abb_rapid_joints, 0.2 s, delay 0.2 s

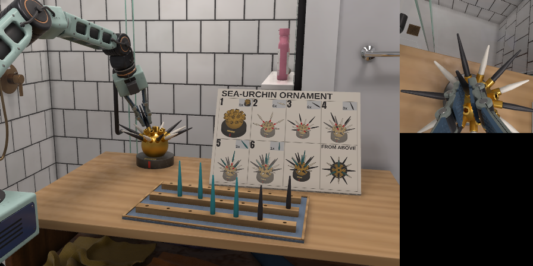R joints -14 60 -38 52 31 49 -42, 811 -59 150, 43 -15 -89, 38 -86 33, 11. Torso joints 374. Base. Camera -542 -535 425, 95 20 -22, 21 -98 0
MoveAbsJ [-14.2,60.1,-37.8,52.3,31.1,49.0,-42.0], vmax, fine, tool0;
g_MoveTo 10.6;
Set_torso [373.9];
Set_base [0.0,0.0,0.0];

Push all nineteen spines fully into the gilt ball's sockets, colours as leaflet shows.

MoveAbsJ [-13.7,60.2,-37.4,52.3,31.3,49.0,-42.4], vmax, fine, tool0;
g_MoveTo 20.8;
